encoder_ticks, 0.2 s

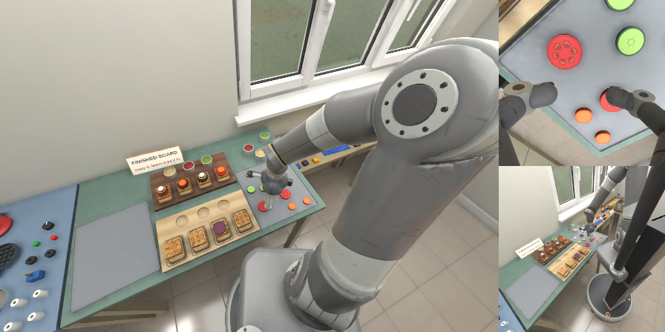R joints 27 13 43 140 -29 35 38, 399 82 80, 4 0 -100, 97 -24 4, 51, tips 0 -38 160, 30 125 157, 0 36 162, -30 124 157. Torso joints 766. Base. Camera 15 160 778, 61 2 -79, 4 -100 0
2354,2201,2542,3638,1713,2441,2483,51,0,-38,160,30,125,157,0,36,162,-30,124,157,766,0,0,2048

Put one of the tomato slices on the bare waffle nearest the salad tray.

2413,2249,2523,3603,1655,2447,2411,51,0,-38,160,30,124,157,0,36,162,-30,124,157,766,0,0,2048
